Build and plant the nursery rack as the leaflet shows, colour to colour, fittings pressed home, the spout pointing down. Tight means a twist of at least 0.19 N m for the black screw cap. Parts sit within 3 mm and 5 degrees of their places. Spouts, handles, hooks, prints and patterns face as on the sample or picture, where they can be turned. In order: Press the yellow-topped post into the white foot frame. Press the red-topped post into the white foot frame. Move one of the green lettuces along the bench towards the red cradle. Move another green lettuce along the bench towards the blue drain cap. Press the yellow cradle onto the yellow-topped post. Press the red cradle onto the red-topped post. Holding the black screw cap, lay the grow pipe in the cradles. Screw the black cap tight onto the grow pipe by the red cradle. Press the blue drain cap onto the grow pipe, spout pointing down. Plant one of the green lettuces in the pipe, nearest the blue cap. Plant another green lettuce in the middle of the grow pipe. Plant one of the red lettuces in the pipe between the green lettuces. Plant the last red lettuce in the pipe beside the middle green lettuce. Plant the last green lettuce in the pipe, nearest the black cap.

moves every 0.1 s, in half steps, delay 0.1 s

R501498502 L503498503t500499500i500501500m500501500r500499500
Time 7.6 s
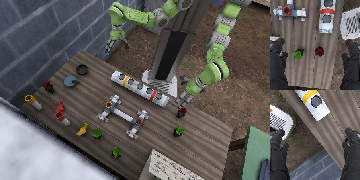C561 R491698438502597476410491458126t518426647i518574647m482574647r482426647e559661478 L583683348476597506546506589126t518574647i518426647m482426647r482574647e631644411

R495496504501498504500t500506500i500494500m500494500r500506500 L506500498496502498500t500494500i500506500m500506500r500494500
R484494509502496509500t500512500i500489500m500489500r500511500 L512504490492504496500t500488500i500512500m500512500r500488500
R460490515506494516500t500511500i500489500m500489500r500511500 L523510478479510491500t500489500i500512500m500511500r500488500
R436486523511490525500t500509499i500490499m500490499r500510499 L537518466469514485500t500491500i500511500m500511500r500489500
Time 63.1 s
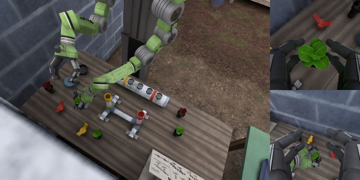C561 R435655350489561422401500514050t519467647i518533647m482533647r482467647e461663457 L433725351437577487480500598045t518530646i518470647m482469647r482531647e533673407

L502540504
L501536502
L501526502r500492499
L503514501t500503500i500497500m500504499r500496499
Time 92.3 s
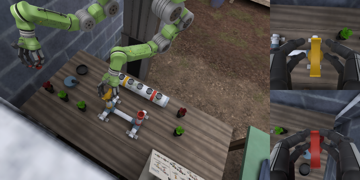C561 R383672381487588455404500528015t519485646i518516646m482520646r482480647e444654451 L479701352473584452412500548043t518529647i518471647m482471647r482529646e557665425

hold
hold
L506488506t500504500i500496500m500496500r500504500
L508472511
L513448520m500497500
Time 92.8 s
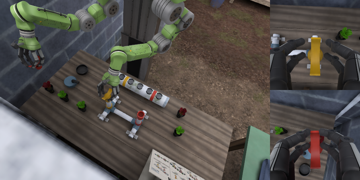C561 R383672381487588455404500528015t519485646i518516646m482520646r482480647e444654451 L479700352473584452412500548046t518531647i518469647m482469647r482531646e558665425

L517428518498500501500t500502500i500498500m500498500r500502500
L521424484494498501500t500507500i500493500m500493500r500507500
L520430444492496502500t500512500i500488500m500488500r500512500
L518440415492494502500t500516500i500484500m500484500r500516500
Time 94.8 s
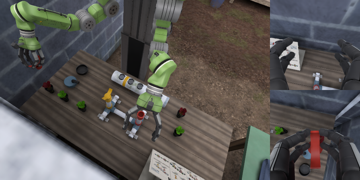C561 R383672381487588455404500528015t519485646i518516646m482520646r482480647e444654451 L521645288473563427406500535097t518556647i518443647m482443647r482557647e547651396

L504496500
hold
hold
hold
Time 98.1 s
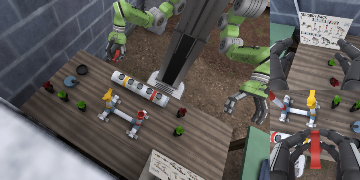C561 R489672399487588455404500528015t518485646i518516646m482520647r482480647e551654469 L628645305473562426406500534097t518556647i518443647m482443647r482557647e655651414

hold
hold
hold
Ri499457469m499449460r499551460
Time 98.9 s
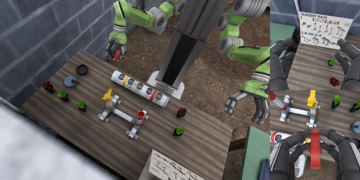C561 R490672399487588455404500528015t518485646i518516646m482520646r482480647e551654469 L629645306473562426406500534097t518556647i518443647m482443647r482557647e655651414

R502546504t501530483i499457469m499449460r499551460e500546500 L501548502e500546500
R501550502i499457469m499449460r499551460e500548500 L501552502e501550502
R499550503i499457469m499449460r499551460e500548500 L501550502e500548500
R501546502i499457469m499449460r499551460e500546500 L501546502e500546500
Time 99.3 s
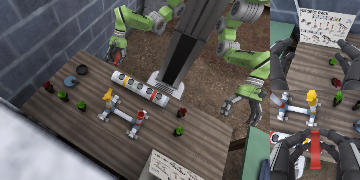C561 R490681399487588455404500528015t519485646i518516646m482520647r482480647e551662470 L629654306473562426406500534097t518556647i518443647m482443647r482557647e655660414

R501542502t500530484i499457469m499449460r499551460e499544498 L501542502e499544498
R501534502i499456469m499449460r499551460e496540497 L502532504e500540496
R501518502i499457469m499449460r499551460e495526496 L502516504e499526494
Ri499457469m499449460r499551460
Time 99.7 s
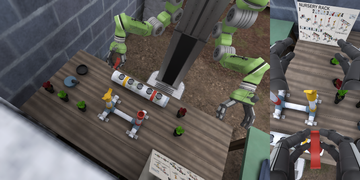C561 R490690399487588455404500528015t519485646i518516646m482520647r482480647e551672470 L629663306473562426406500534097t518556647i518443647m482443647r482557647e655669414

Ri499457469m499449460r499551460
Ri499457469m499449460r499551460 L501500502
Ri499457469m499449460r499551460
Ri499457469m499449460r499551460
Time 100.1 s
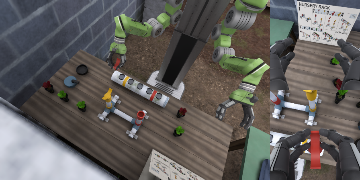C561 R490691399487588455404500528015t519485646i518516646m482520647r482480647e551673469 L629663306473562426406500534097t518556647i518443647m482443647r482557647e655670414

R506498494i499457469m499449460r499551460
R512496484500502500500i499457469m499449460r499551460
R525492466500506500500i499457469m499449460r499551460e498508480 Le499498498
R539488445500508500500i499457469m499449460r499551460e501506472
R551484427500510500500i499457469m499449460r499551460e506496465
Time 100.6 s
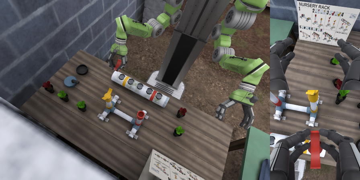C561 R492691396486588455404500529015t519485646i518516646m482520647r482480647e551673468 L629663306473562426406500534097t518556647i518443647m482443647r482557647e655670414

R558482414500510500500i499457469m499449460r499551460e509486459
R562484412500512500500i499457469m499449460r499551460e508486452
R562482412500512500500t500534481i499453464m499446455r499553455e510486447
R560482413498512501500t500538476i499449457m499443447r499556447e510482442
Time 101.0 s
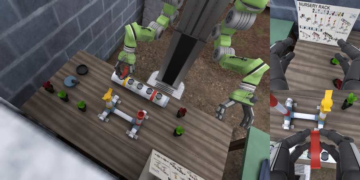C561 R504687378482589457407500537015t519485646i518516646m482520647r482480647e553671459 L629664306473562426406500534097t518556647i518443647m482443647r482557647e655670414

R559482411498512501500t500542471i499446449m499441439r499558439e513472443 Le499502498
R556484418498510501500t500542470i499446448m499441438r499558438
R551486427497510499500i499446448m499441438r499558438
R540488444497508499500i499446449m499441438r499558438
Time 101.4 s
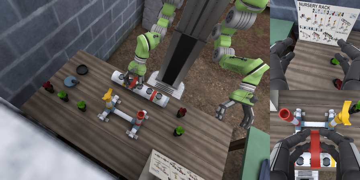C561 R516684359478589459411499545015t518485646i518516645m482520646r482480647e555666447 L629663306473562426406500534097t518556647i518443647m482443647r482557647e655670414

R526490463
R512494484t501541472i499446450m499441439r499558439
R504498498500500500500t501536477i499450458m499444448r499555448
Rt501531483i499455467m499447457r499552457
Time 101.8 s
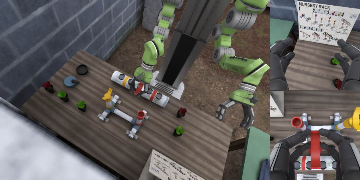C561 R522683350477588459413500549015t519485646i518516645m482520647r482481647e557663441 L630664305473562426406500534097t518556647i518443647m482443647r482557647e655670414

Rt500529484i499457470m499449460r499550460
Ri499457470m499449460r499551460
R501498502t500530484i499457470m499449460r499551460
R499498503i499457470m499449461r499551460
R496498502i499457470m499449461r499551460
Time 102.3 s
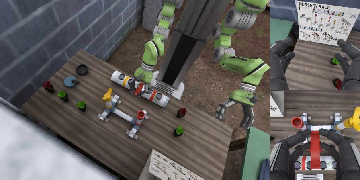C561 R522683350477589460413500549015t519485646i518516646m482520646r482480646e557663441 L629664306473562426406500534097t518556647i518443647m482443647r482557647e655670414

Ri499457470m499449461r499551460
hold
hold
R503502494
R506506478
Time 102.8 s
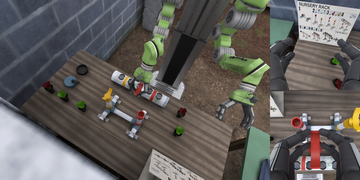C561 R521683350477589460413500549015t519485646i518516646m482520646r482480646e557663441 L629664306473562426406500534097t518556647i518443647m482443647r482557647e655670414

R510508460498500501500
R512510446
R515512435t500534480i499452463m499446453r499554453
R516514428496500502500t500538475i499449456m499443446r499557445
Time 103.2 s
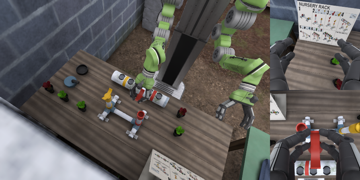C561 R523685340477588459413500549015t519485646i518516646m482520646r482480646e557661435 L629664306473562426406500534097t518556647i518443647m482443647r482557647e655670414

R515516431t500542471i499446449m499441439r499558438
R515518440i499446449
R512518455i499446449m499441438
R507518471496500500500i499446449m499441438
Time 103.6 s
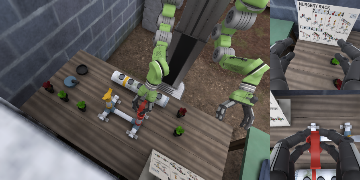C561 R526689326476588459413499549015t519485646i518516645m482520646r482480647e558657425 L629664305473562426406500534097t518556647i518443647m482443647r482557647e655670414

R504518486
R501518497t500540473i499447453m499442442r499557441
R499516503t500535479i499451462m499445451r499555450
R498516505t500530484i499457470m499449460r499551459
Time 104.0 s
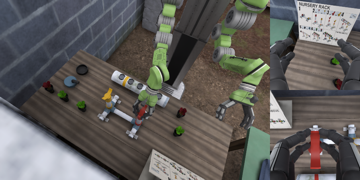C561 R527693323476587457413500549015t519485646i518516645m482520646r482480647e558657423 L630664306473562426406500534097t518556647i518443647m482443647r482557647e655670414

R499514503i499457470m499449460r499551459
R501512502t500532482i499454467m499447457r499552456
R501506502i499454467m499447457r499552456
Ri499455467m499447457r499552456
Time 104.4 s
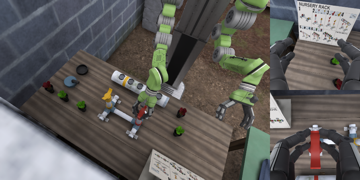C561 R527696323476587457413500549015t519485646i518516646m482520646r482480646e558659423 L629664306473562426406500534097t518556647i518443647m482443647r482557647e655670414

Rt501536478i499450460m499444450r499555449
Rt501540472i499447452m499442442r499557441
R501500502t500542471i499446449m499441439r499558438
R501506502i499446449
R501516502i499446449m499441438
R501526502
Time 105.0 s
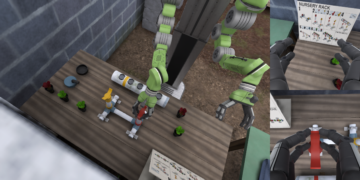C561 R527696323476587457413500549015t519485646i518516645m482520646r482481647e558659424 L629664306473562426406500534097t518556647i518443647m482443647r482557647e655670414

R501530502
R500536504
R500548504
R500556504t500544464i500445447m500440446r500558446
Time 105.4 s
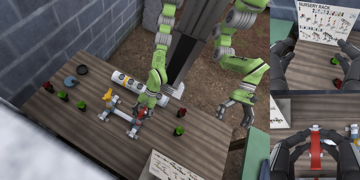C561 R527699323476587456413500549015t518485646i518516645m482521645r482481645e558660424 L630663306473562426406500534097t518556647i518443647m482443647r482557647e655670414

R500560504
R501562506
R501560506
R501554506
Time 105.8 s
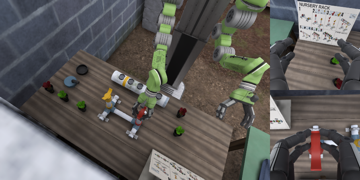C561 R527699323475586455413500549014t518486645i518516645m482521644r482481644e558661424 L630663307473561426406500534097t518556647i518443647m482443647r482557647e655670414

R501542506
R501524506
R501506506
R501496506
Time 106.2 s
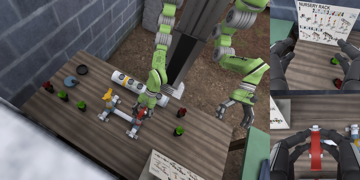C561 R527699323476586456413500549014t518486644i518516645m482521645r482481644e558660424 L630664306473562426406500534097t518556647i518443647m482443647r482557647e655670414

R501488506
hold
Rt500540471i500447454m500442453r500555454
Rt500543467i500445447m500440446r500557447
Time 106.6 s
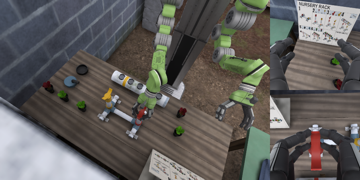C561 R527699322476587457413500549014t518486644i518516645m482521645r482481645e558660424 L629664305473562426406500534097t518556647i518443647m482443647r482557647e655670414

R503488505m500440445
hold
R503492505
R501496506
R501500506
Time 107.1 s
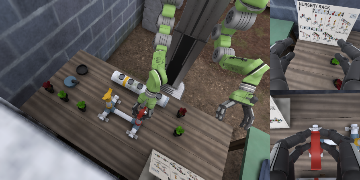C561 R527699323476587457413500549014t518486644i518516645m482521646r482481645e558660424 L629664305473562426406500534097t518556647i518443647m482443647r482557647e655670414

R501504506t501535478i500452465m500448463r500550464e497504495
R501506506t500513494i500480492m500479492r500520492e499504494
Rt500499500i500500501m500501500r500499500e500502496
Rt500499500i500501500
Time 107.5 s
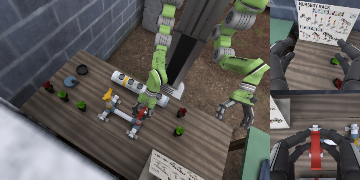C561 R527699323476587457413500549016t518485645i518517646m482521646r482481645e558661424 L630664306473562426406500534097t518556647i518443647m482443647r482557647e655671414

Rt500499500i500501500m500503500r500498500
Rt500499499i500501499m500503500r500497500
Rt500494500i500506500m500507501r500493501
Rt500489501i500510500m500510501r500489501
Ri500510500m500511501r500488501
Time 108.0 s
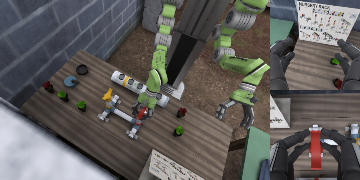C561 R527699323476587457413500549023t518481645i518521646m482524645r482478645e558661424 L630664306473562426406500534097t518556647i518443647m482443647r482557647e655670414

R499502503t500494501i500505500m500508500r500495500
Rm500501500r500500501
Rm500496500
Rr500502500
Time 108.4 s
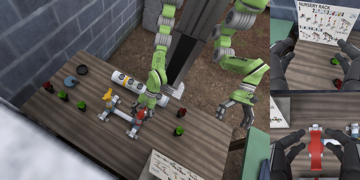C561 R527700323476587457413500549041t518472646i518529646m482534646r482469646e558661424 L630664306473562426406500534097t518556647i518443647m482443647r482557647e655670414

hold
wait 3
R500498504
hold
hold
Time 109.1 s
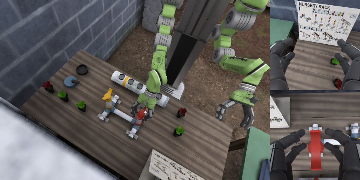C561 R527700323476587457413500549042t518472646i518529646m482529646r482471646e558661424 L630664306473562426406500534097t518556647i518443647m482443647r482557647e655670414

hold
R502488508t500495500i500504500m500504500r500496500
R503472514
R508444523
R506426536502502499500t500497500i500503500m500503500r500497500
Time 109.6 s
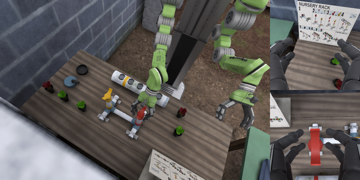C561 R527697325476587457413500549049t518468646i518532646m482532646r482468646e558661425 L629664305473562426406500534097t518556647i518443647m482443647r482557647e655670414

R482434560503506496500t500493500i500508500m500507500r500492500
R452456580502512495500t500488500i500513500m500513500r500487500
R434480592503516494500t500484500i500517500m500516500r500483500
R428494594503516494500t500483500i500518500m500518500r500482500e474518544 Le499498498
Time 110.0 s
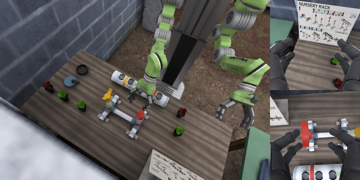C561 R522685337476588459416502553068t518458646i518542646m482542646r482459647e557659431 L630664306473562426406500534097t518556647i518443647m482443647r482557647e655670414

R428508594505516493500
R428514594505516493500i500507500
R428518594503516494500
R430522593504516495500
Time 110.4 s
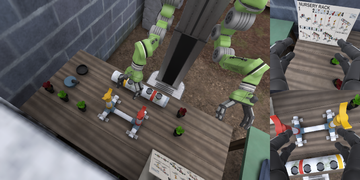C561 R507686356476590464422504563097t518444646i518556646m482556647r482444647e552663441 L629664306473562426406500534097t518556647i518443647m482443647r482557647e655670414

R430524593504516495500
R430526590504516495500
R429530588504516495500
R429532588505514497500
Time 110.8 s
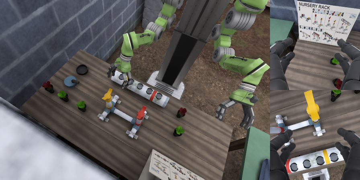C561 R493692375475592468430506571097t518444646i518557646m482557646r482444646e549666452 L629664306473562426406500534097t518556647i518443647m482443647r482557647e655670414

R430534585507514496500
R430536581505516497500
R429540579505516497500
R428544577505516497500
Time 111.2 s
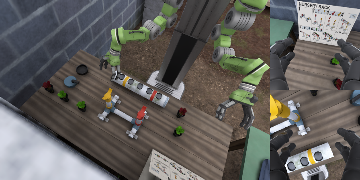C561 R478700393475593474438505578097t518444646i518557646m482557646r482444646e545669459 L629664306473562426406500534097t518556647i518443647m482443647r482557647e655670414

R429548575505516497500
R430552572505516497500
R430554572506516499500
R429556570506516499500
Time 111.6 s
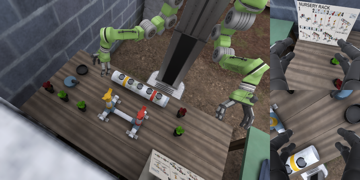C561 R462710408476595481447504585097t518444646i518557646m482557646r482444646e540671463 L629664306473562426406500534097t518556647i518443647m482443647r482557647e655670414

R431556569505516497500
R431556569505516497500
R435552565504514500500
R443546558504512500500
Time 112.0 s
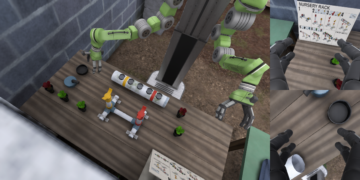C561 R449721421476596487456502590097t518444646i518557646m482557646r482444646e532673465 L629664306473562426406500534097t518556647i518443647m482443647r482557647e655670414

R458532543504510500500
R474518528503506501500
R491506512
hold
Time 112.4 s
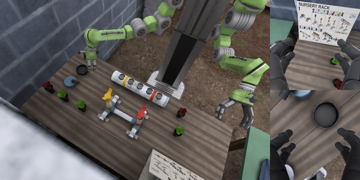C561 R439729431477597491463500593097t518444646i518557646m482557646r482444646e525673466 L629663306473562426406500534097t518556647i518443647m482443647r482557647e655670414

R503498501
hold
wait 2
R503498501
R504496498
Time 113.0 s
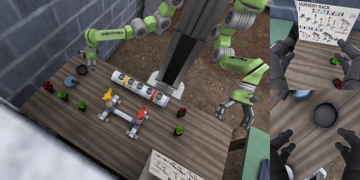C561 R439729431476597491463500593097t518444646i518557646m482557646r482444646e525673466 L629664306473562426406500534097t518556647i518443647m482443647r482557647e655670414

hold
hold
hold
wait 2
B500496500
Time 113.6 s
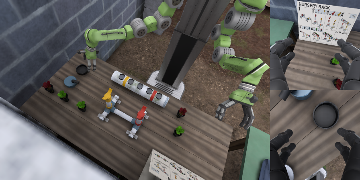C561 R439729430476597491463500593097t518444646i518557646m482557646r482444646e525673466 L629664306473562426406500534097t518556647i518443647m482443647r482557647e655670414

B501485500
B503472501
R494504506 B504464501
B504466500
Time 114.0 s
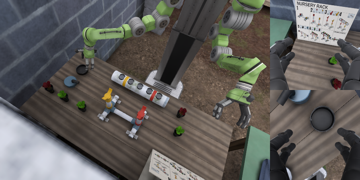C561 R434728432475596491462499593097t518444646i518557646m482557646r482444646e520673468 L625664308473562426406499534097t518556647i518443647m482443647r482557647e650670416

B503477500
hold
hold
hold
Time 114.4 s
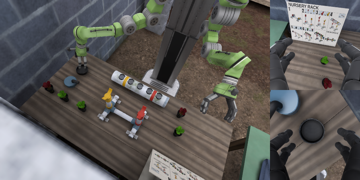C561 R423731437477597490463500593097t518444646i518557646m482557646r482444646e511673472 L612663313474562426406501534097t518556647i518443647m482443647r482557647e640670420

hold
hold
R488508507499502498500
hold
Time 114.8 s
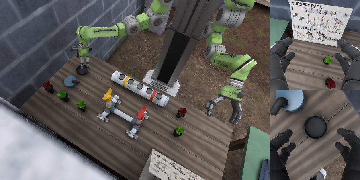C561 R426728435476597491463499593097t518444646i518557646m482557646r482444646e512673472 L617664311473562426406500534097t518556647i518443647m482443647r482557647e641670419

hold
R507496501
hold
R504496500
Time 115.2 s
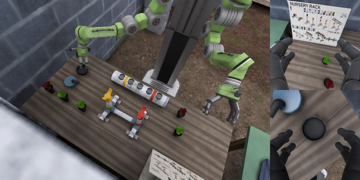C561 R425729436476597491463500593097t518444646i518557646m482557646r482444646e511673472 L615663312473562426406500534097t518556647i518443647m482443647r482557647e641670420

hold
hold
hold
hold
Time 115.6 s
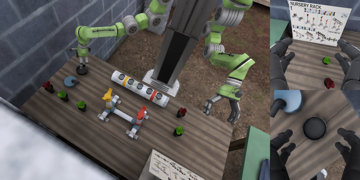C561 R425729436476597491463500593097t518444646i518557646m482557646r482444646e511673472 L616664311473562426406500534097t518556647i518443647m482443647r482557647e641670420

hold
hold
hold
hold
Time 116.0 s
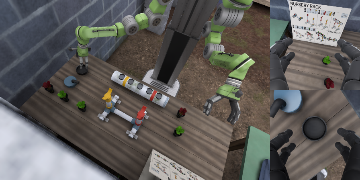C561 R425729436476597491463500593097t518444646i518557646m482557646r482444646e511673472 L615664311473562426406500534097t518556647i518443647m482443647r482557647e641670420

hold
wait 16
R500506500
R500518500
R496538497
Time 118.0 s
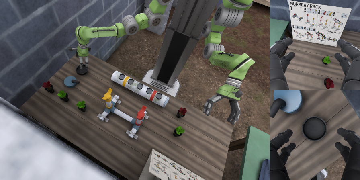C561 R425730436476597491463500593097t518444646i518557646m482557646r482444646e511673472 L615664312473562426406500534097t518556647i518443647m482443647r482557647e641670420

R494552497t500502500i500498500m500498500r500502500
R493558495
R491556496
R491550496
